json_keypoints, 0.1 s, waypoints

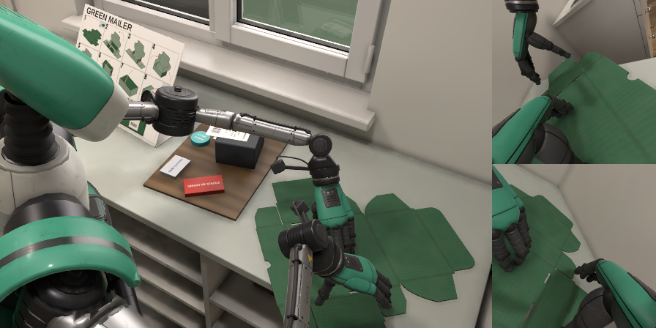R 529 -226 841, 1 -7 -100, 96 -27 3, 96, tips 15 -12 123, 21 106 124, 4 106 125, -13 107 122, -28 104 102. L 581 -57 795, 5 -3 -100, 22 97 -2, 96, tips 15 12 123, 21 -106 124, 4 -106 125, -13 -107 122, -28 -104 102. Base. Camera 136 -596 1618, 31 68 -66, 91 -41 1
{"right": {"points": [527.5, -217.6, 960.4, 473.4, -210.4, 838.8, 585.0, -242.1, 842.7], "thumb": [15.1, -12.3, 123.0], "index": [21.4, 106.0, 124.1], "middle": [4.0, 106.3, 125.3], "ring": [-12.5, 106.7, 121.6], "little": [-28.1, 104.4, 102.2]}, "left": {"points": [574.7, -53.2, 915.0, 594.1, -0.4, 794.2, 568.4, -113.5, 796.3], "thumb": [15.4, 12.3, 123.0], "index": [21.1, -105.7, 124.2], "middle": [4.2, -105.9, 124.9], "ring": [-12.5, -106.9, 121.6], "little": [-28.1, -104.4, 102.2]}, "base": [0.0, 0.0, 0.000]}

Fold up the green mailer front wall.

{"right": {"points": [519.5, -220.1, 963.7, 468.8, -209.4, 840.8, 581.9, -234.6, 846.8], "thumb": [14.9, -12.0, 123.1], "index": [21.4, 105.6, 124.1], "ring": [-12.6, 106.7, 121.6]}, "left": {"points": [574.6, -53.2, 900.7, 594.1, 0.3, 780.2, 568.8, -112.9, 781.7], "thumb": [15.6, 11.7, 123.2], "middle": [4.0, -106.2, 125.3]}, "base": [0.1, 0.0, -0.001]}
